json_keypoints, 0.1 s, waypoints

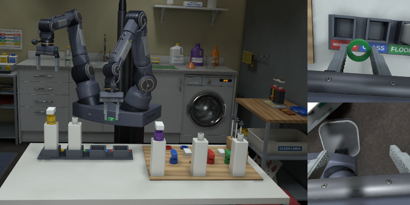R 307 -260 356, 0 0 -100, 0 -100 0, 110. L 421 202 180, 21 13 -97, 50 -87 -1, 41. Base. Camera 1868 1034 635, -90 -38 -22, -40 91 5
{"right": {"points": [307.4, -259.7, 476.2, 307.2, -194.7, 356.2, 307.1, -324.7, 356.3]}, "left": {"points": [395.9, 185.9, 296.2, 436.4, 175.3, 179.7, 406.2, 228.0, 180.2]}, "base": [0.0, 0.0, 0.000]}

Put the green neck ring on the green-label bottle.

{"right": {"points": [307.2, -259.6, 476.3, 307.1, -194.5, 356.3, 307.0, -324.5, 356.3]}, "left": {"points": [466.6, 97.3, 331.1, 503.0, 88.1, 214.2, 477.0, 133.9, 214.3]}, "base": [0.4, -0.5, -0.001]}
